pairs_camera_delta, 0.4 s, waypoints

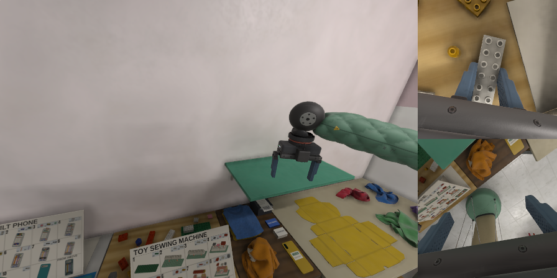R 291 127 491, 0 94 35, 99 6 -16, 110. L -362 692 577, 11 70 70, 97 9 -24, 30. Base. Camera 874, 0 -94 -35

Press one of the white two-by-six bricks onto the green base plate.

R: position x=+0 y=+0 z=-1 rotation rx=+0.1 ry=+0.0 rz=+0.1 | L: position x=-13 y=-50 z=+35 rotation rx=+0.2 ry=+5.2 rz=+1.9 grip=-13 | base forward=+0 left=+0 turn_left=+0.0
